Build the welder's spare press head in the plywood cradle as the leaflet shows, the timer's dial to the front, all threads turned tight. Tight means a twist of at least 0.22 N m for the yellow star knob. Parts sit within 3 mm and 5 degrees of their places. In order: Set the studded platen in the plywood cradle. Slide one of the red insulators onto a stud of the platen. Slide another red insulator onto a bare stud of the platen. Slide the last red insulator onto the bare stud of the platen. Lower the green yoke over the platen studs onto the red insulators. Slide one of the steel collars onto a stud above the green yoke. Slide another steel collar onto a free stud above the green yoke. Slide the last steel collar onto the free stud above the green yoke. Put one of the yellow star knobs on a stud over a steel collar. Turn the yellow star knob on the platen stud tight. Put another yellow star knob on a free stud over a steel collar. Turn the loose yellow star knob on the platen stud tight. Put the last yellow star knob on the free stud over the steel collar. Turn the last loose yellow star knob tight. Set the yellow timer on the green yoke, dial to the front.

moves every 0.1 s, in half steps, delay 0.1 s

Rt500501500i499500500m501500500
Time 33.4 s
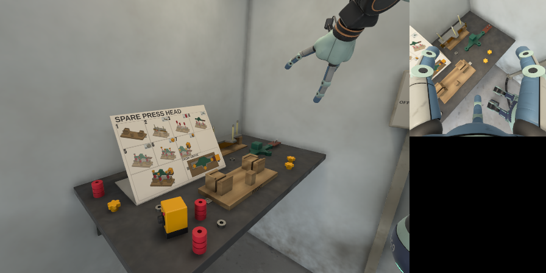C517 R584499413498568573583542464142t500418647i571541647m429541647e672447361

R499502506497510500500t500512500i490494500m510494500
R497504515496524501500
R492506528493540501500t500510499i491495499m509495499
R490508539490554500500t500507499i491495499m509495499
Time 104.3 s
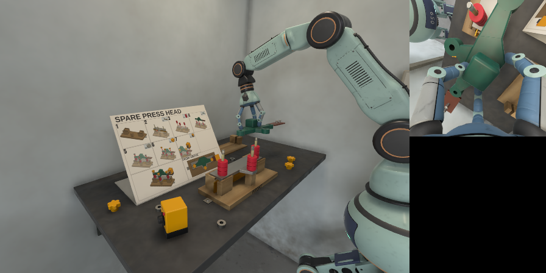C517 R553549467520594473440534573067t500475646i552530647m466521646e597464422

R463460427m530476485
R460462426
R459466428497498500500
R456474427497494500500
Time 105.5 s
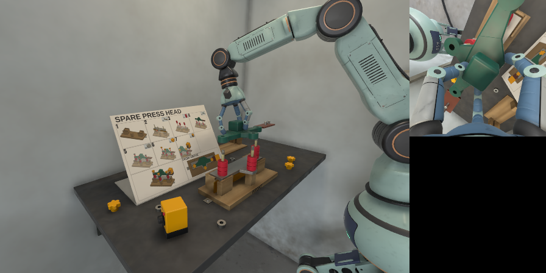C517 R531545430523594474434534567068t500475646i552530647m465520646e592462409

R501496502500500500500
R500492500
hold
hold
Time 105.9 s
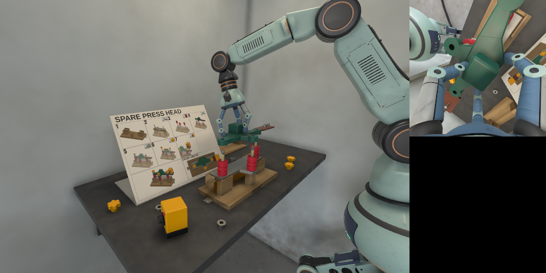C517 R531547430522594474434534567068t500474646i551530647m465520646e592462409

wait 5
R503490500i464472491m527476487
R503490500497500500500
hold
R500492500499500498500
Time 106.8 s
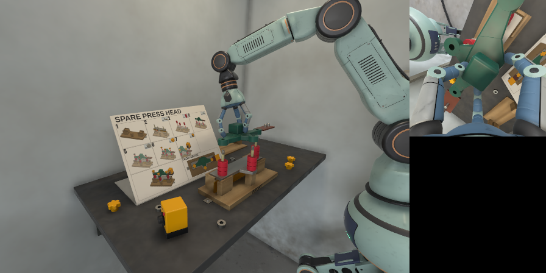C517 R531546430522594474434534566068t500474646i551529647m465520646e592462409

hold
R500496500504498502500
R502502499508498504500i465471491m526476487
R503506497508498501500
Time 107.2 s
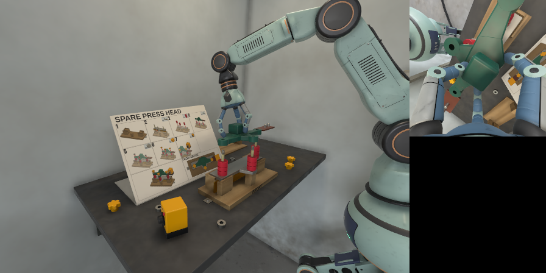C517 R531547430522595476433532567068t500474646i551529647m465520646e593461408

R502506499506498501500
R499504498503500500500
R500504500
R501506502
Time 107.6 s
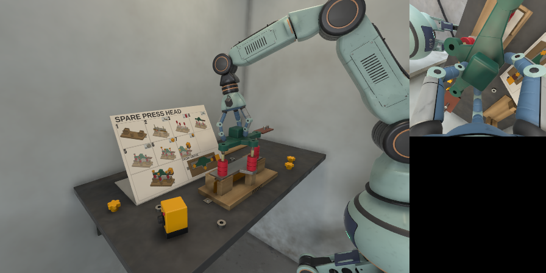C517 R531550430521596480432529568068t500474646i552529647m465520646e593461408

R501508502
R500516500
R500524500i465471491m525476488
R500524500
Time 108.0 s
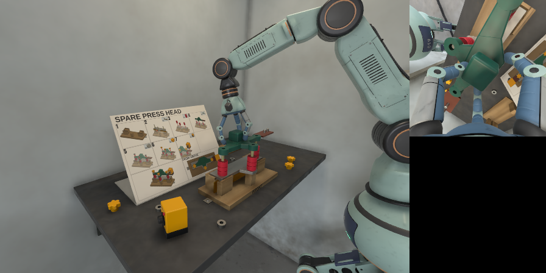C517 R531555430521596480432529568068t500474646i552529647m465520646e591462408

R503516500
R503504500
hold
R500492500
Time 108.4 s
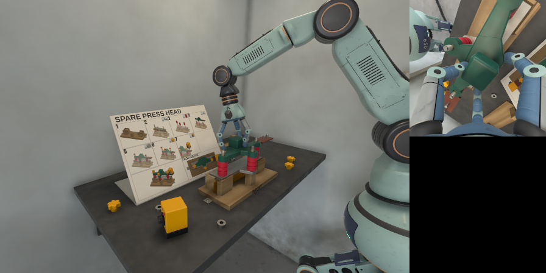C517 R532560430521596480432529568068t500474646i552529647m465519646e590463409

hold
Rt500508496i490490501m506492498
Rt500484499i509506499m483510500
Rt500485499i511507499
Rt500484499i513508498m483511500
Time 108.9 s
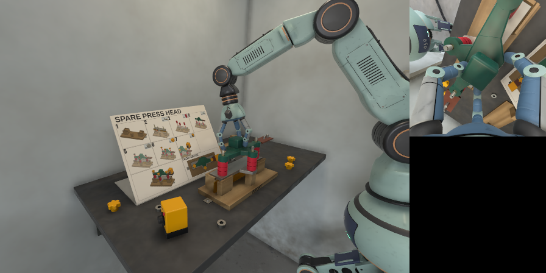C517 R531559430521596480432529568080t500467646i555530647m459523647e590463409

R502510499500500500500t500493500i508505499m493505499
R500510500t500500501i504503500m500501500
Rt500504501i501501501m503498500
Rt500504501i499500501m503498500
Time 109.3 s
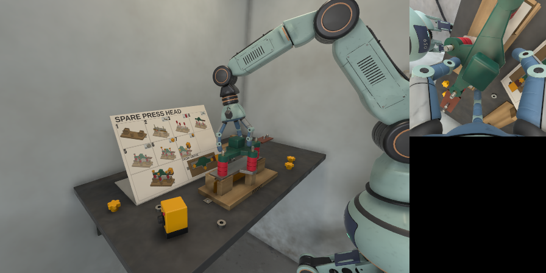C517 R532560430521596480432529568103t500457646i566537646m448530646e590463409

hold
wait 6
R498500501
hold
hold
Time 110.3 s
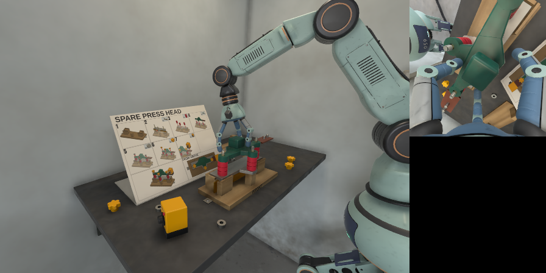C517 R531560430521596480432529568098t500460647i565537647m451528646e590463409

hold
R500484500
R500468500
R500460500
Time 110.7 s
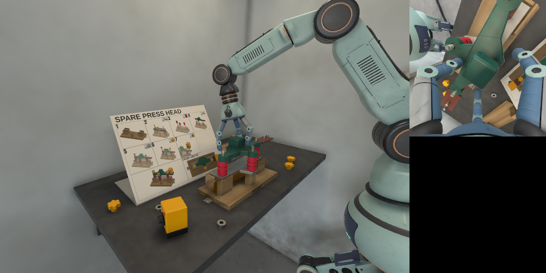C517 R531556430521596480432529568098t500460647i565537647m451528646e591462408

R500462500
R500476500
hold
hold
